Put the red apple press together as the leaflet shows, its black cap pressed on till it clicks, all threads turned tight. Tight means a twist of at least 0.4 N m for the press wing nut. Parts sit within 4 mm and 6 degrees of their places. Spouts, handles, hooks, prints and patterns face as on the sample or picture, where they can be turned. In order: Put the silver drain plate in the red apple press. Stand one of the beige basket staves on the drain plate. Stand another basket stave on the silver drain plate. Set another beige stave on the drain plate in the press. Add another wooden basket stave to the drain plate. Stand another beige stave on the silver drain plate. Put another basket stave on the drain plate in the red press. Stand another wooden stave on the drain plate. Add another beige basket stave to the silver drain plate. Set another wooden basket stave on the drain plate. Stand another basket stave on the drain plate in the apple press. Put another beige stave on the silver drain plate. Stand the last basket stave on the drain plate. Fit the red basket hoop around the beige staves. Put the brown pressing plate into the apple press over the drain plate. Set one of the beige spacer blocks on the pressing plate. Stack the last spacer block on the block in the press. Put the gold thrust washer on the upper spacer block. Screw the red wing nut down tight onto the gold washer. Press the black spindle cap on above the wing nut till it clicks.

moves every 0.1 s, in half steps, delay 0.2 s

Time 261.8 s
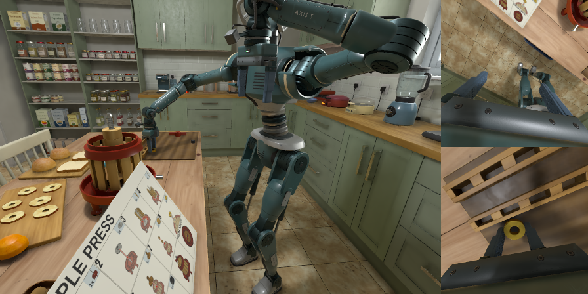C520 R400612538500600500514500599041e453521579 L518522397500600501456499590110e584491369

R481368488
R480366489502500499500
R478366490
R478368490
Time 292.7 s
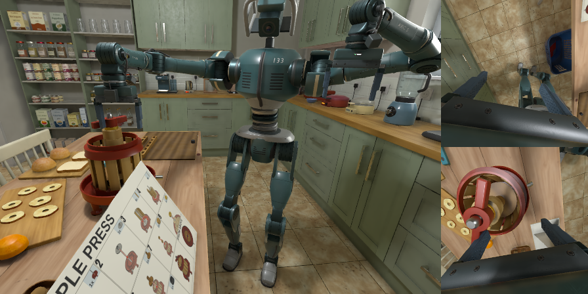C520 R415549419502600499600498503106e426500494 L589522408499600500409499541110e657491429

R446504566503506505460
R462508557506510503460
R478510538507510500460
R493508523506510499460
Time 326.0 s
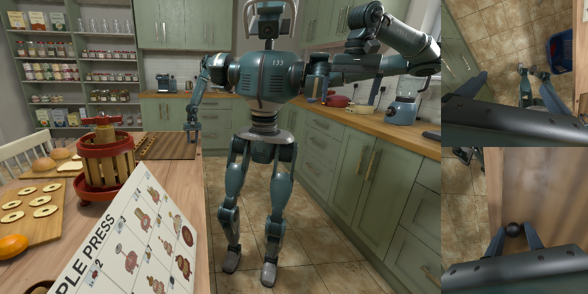C520 R452620586500600500407500463040e481497602 L588525408499600500409499541110e657494429

hold
hold
hold
hold
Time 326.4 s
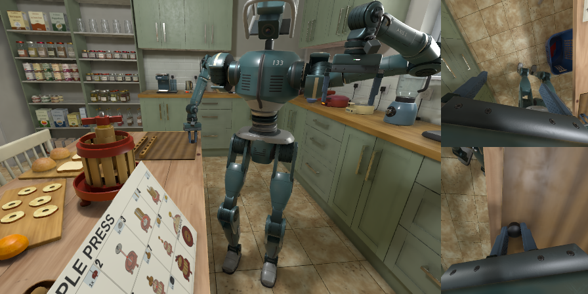C520 R452620586500600500407500463025e481497602 L588525408499600500409499541110e657494429

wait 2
R499474498e482466490
R497448490e460432475
R489434469499500498500e443418462
R478432443e438422453
R470432418e433430444
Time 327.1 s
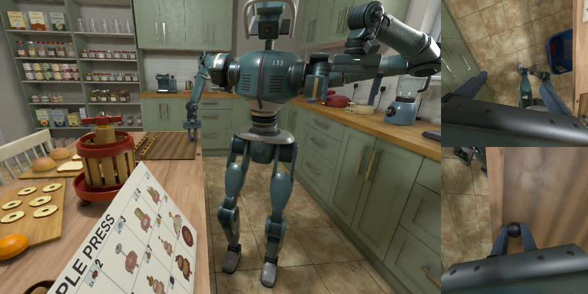C520 R452613585500600500407500463025e474486597 L588526408499600500409499541110e657494429

R463438401e429438437
R462442395e438448437
R460442391500500500500e460462452
R458442393e481478472
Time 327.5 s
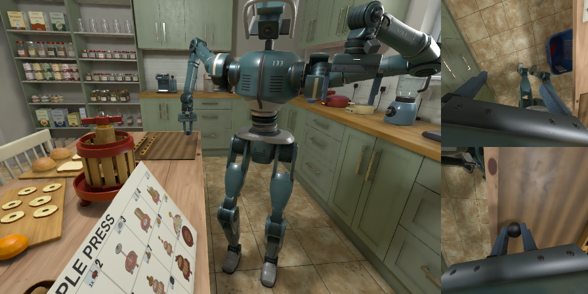C520 R443597563500600500407500463025e460472584 L588525408499600500409499541110e657494429

R457440395500500500500e488490484
R458440397e485500490
R457438398e481508491
R458434400500498500500e475514489
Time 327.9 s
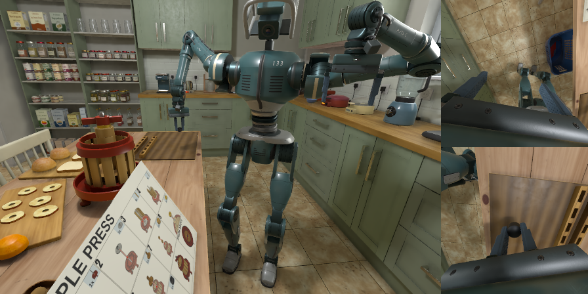C520 R436586543500600500407500463025e456469579 L588525408499600500409499541110e657494429

R458430400e468520489
R458426400
R457426402
R457426402499500503500
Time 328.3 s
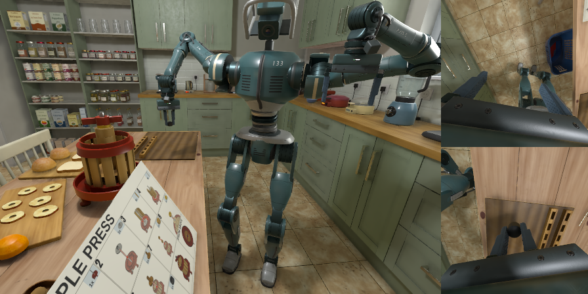C520 R427569518501600500407501462025e449472576 L588525408499600500409499541110e657494429

R457426402
R457426402
R458430404e430568444
R468448429e445564453
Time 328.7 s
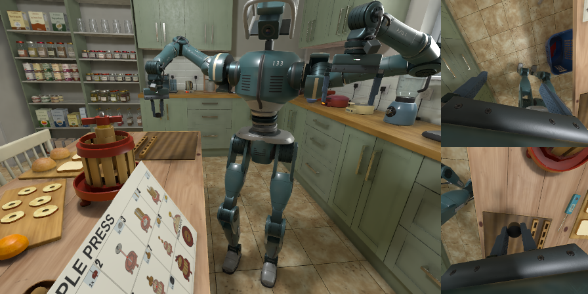C520 R420554499501600500407500462025e437480568 L588525408499600500409499541110e657494429

R479468457e465550467
R486478471
R487480473499500503500
R487480473e478540471
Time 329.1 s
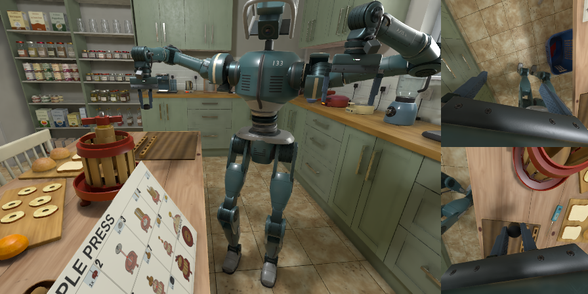C520 R414544486501600499407501462025e428492560 L588525408499600500409499541110e657494429

R488482475e486512471
R488482475
R485474462e508416465
R475462438499500498500e515384435
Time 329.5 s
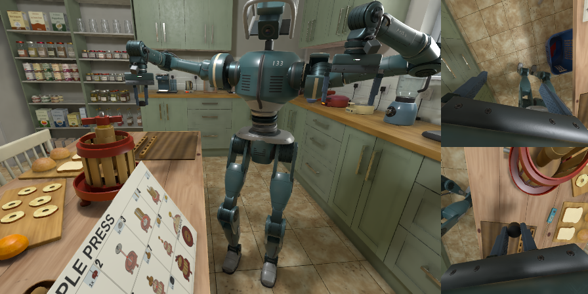C520 R412541481501600500407501462025e425494554 L588525408499600500409499541110e657494429

R469456419
R465466405
R460482400
R459496399
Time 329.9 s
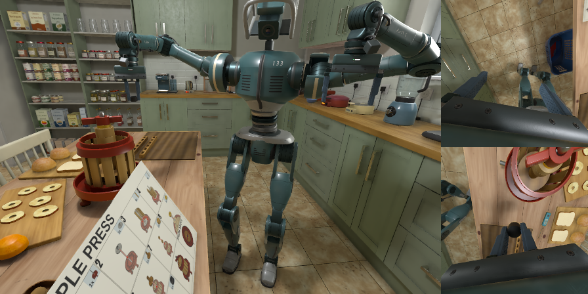C520 R407532467501600500407501462025e428473536 L588526408499600500409499541110e657494429

R459504399e504504384
R462506407499500503500e505518390
R465506421e509522400
R474502443
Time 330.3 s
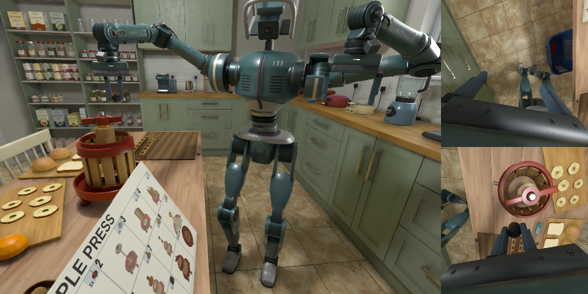C520 R399531445502600499407501462025e429472510 L588525407499600500409499541110e657494429

R484502468
R490500487
hold
hold
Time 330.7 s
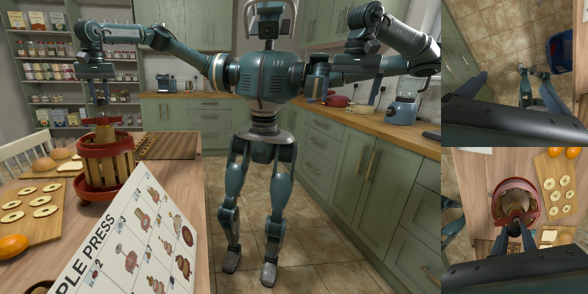C520 R394532434501600499407500462025e431475499 L588525407499600500409499541110e657494429

hold
R497510502
R497522502
R497524502499500498500
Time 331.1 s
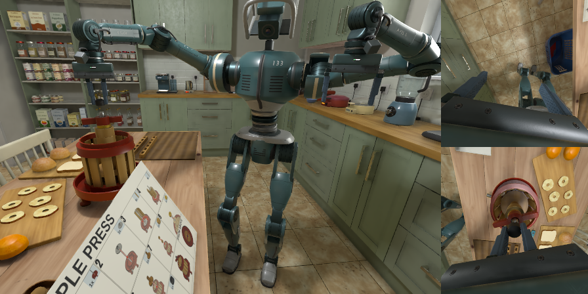C520 R394533434501600499407500462025e431475499 L588525408499600500409499541110e657494429

R498520501
R498518501
R500516500
R500514500
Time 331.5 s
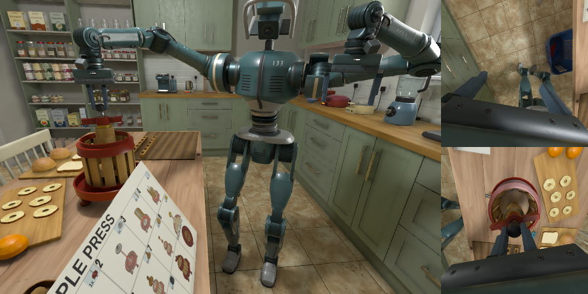C520 R393538434501600498407500462025e430477500 L588525408499600500409499541110e657494429

R500512500
R500508500
hold
hold
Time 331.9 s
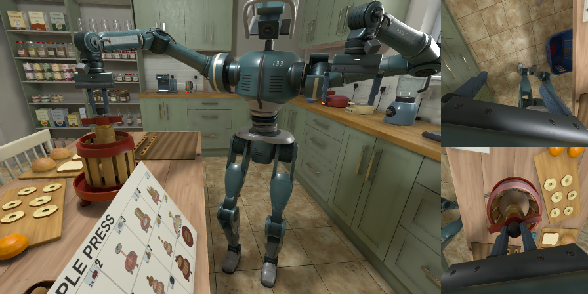C520 R393540434501600498407500462025e430478500 L588525408499600500409499541110e657494429

hold
R500502500
R500506500
R500510500
R499514503
R499518503
R499522503
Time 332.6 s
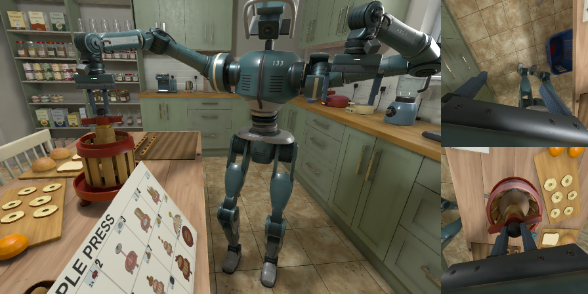C520 R393540434501600498407500462025e430478500 L588525408499600500409499541110e657494429

R498526501
R498530501
R498536501
R498540501
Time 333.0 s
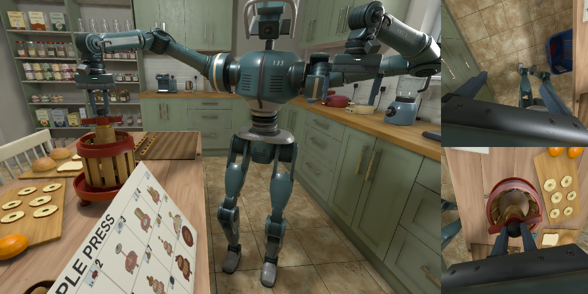C520 R393541434500600497407499462025e430478500 L589525408499600500409499541110e657494429

R496504498502500499500
R497504499
hold
hold
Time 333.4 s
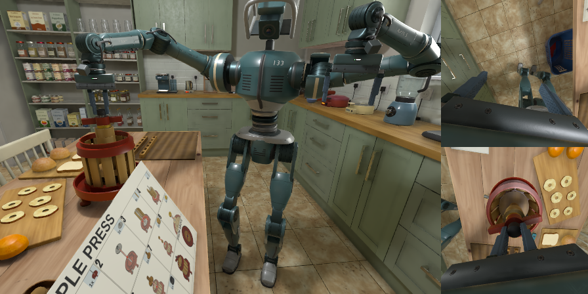C520 R393541434501600498407500462025e430478500 L588526408499600500409499541110e657494429

hold
hold
R500502500502500499500
R500498500
hold
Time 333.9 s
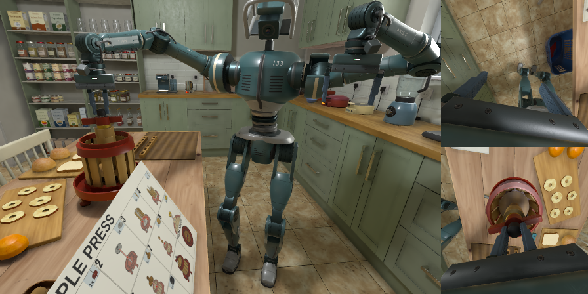C520 R393541434501600498407500462025e430478500 L588525408499600500409499541110e657494429

hold
hold
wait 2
R500498500502500499515
hold
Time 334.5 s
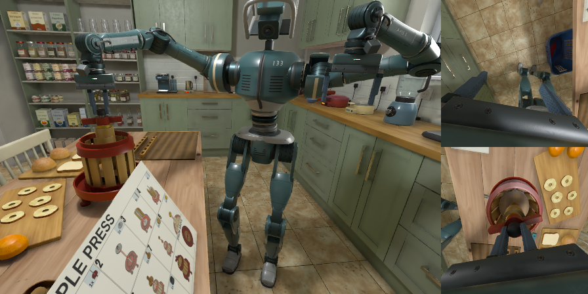C520 R393541434501600498407500462025e430477500 L588525408499600500409499541110e657494429

hold
hold
R501490502
R501472502
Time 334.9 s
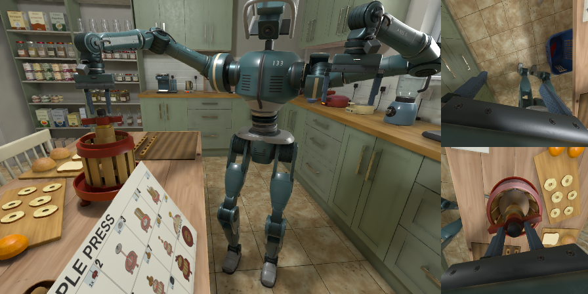C520 R393540434501600498407500462040e430478499 L588525408499600500409499541110e657494429

R511454510
R529446525
R544442539
R552446549
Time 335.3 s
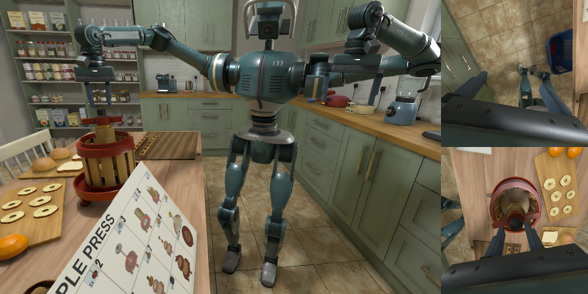C520 R396532436501600498407500462040e431473503 L588526407499600500409499541110e657494429

R551452547e501474569
R547460540
R536470530
R524480521
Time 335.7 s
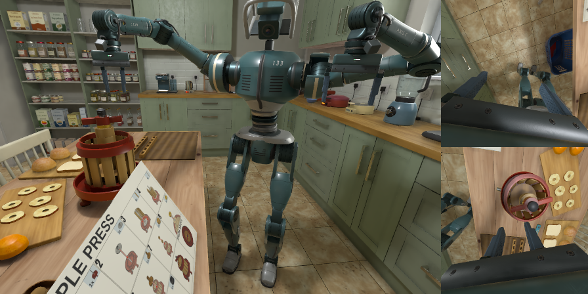C520 R407521446501600498407500462040e432466518 L588525408499600500409499541110e657494429

R512490512
hold
hold
hold
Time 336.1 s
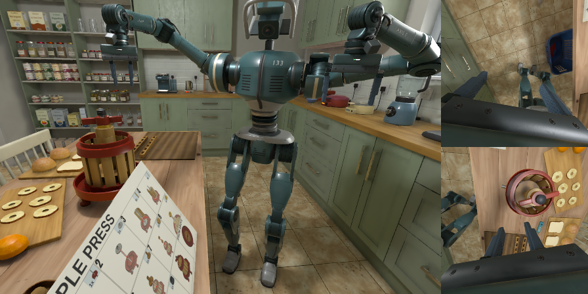C520 R410518449501600498407501462040e432465521 L588525408499600500409499541110e657494429

hold
hold
hold
hold
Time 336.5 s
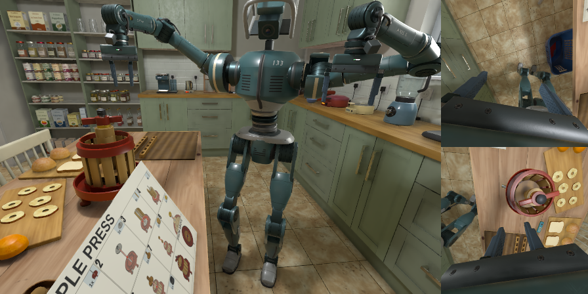C520 R410518449501600499407501462040e432465521 L588525408499600500409499541110e657494429

hold
hold
hold
hold
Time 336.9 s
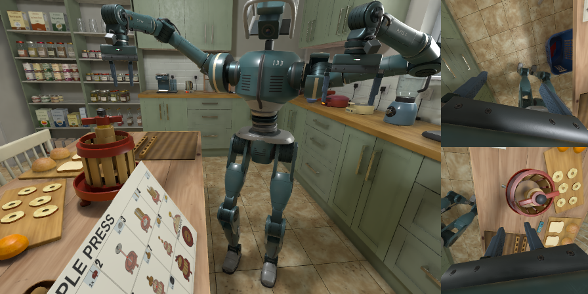C520 R410518449501600499407501462040e432465521 L588525408499600500409499541110e657494429

done
